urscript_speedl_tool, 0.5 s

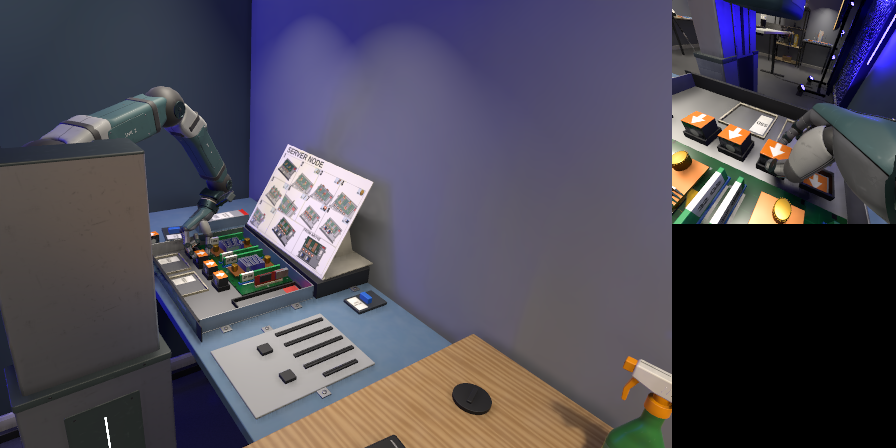R -346 660 1202, 30 86 -42, -81 -1 -59, 13, tips 17 26 124, 17 63 125, 7 45 63. Base. Camera 1548, 4 40 92, 100 -9 0

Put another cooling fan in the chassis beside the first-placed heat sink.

speedl(in_tool([0.000, -0.001, -0.001, 0.00, 0.00, 0.00]), a=5)
rq_move(200)
set_thumb([-0.002, -0.062, 0.016])
set_index([-0.005, 0.055, 0.017])
set_middle([0.000, 0.000, 0.000])
set_base([0.000, 0.000, 0.000])
